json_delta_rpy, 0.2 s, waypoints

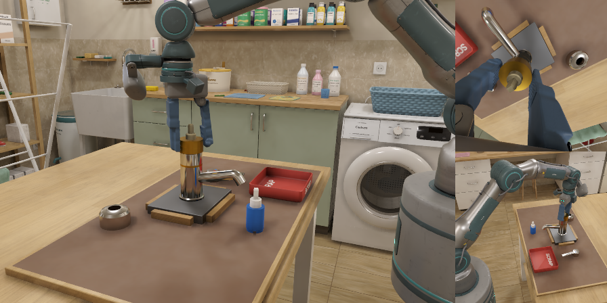R 567 392 156, 0 0 -100, 59 81 0, 52. Camera 48 972 354, 54 -80 -26, -83 -56 1

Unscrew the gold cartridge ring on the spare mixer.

{"arm": {"position": {"x": -12.6, "y": 5.1, "z": 1.4}, "rotation": {"roll": 0.5, "pitch": 0.2, "yaw": 26.0}, "grip": 0.47}}
